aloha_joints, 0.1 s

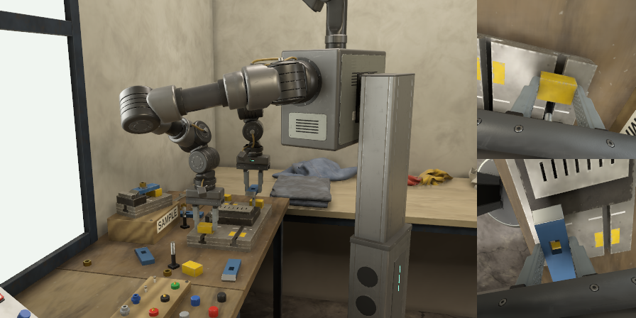R joints 91 -10 -113 112 -68 -8 99, 335 26 119, 0 0 -100, 92 39 0, 36. L joints 81 43 -119 130 -66 -28 -75, 337 281 59, 1 0 -100, 93 38 1, 47. Torso joints 864. Base. Camera -528 1255 542, 59 -78 -21, -80 -60 -1
[1.406, 0.746, -2.073, 2.265, -1.148, -0.484, -1.307, 0.43, 1.590, -0.181, -1.968, 1.963, -1.192, -0.135, 1.720, 0.32, 0.864, 0.000, 0.000, 0.000]

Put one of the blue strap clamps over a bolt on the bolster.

[1.401, 0.748, -2.074, 2.263, -1.144, -0.488, -1.313, 0.34, 1.592, -0.182, -1.966, 1.963, -1.193, -0.132, 1.721, 0.23, 0.864, 0.000, 0.000, 0.000]
